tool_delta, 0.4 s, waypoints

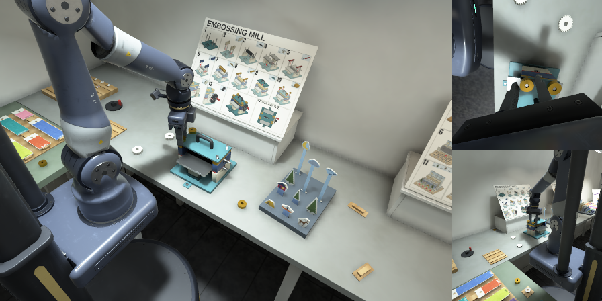R -113 588 715, 0 100 1, 12 -1 99, 35. Base. Camera 702, 3 66 75, 100 -5 0

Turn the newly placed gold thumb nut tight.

R501501500500500453500 B500500500
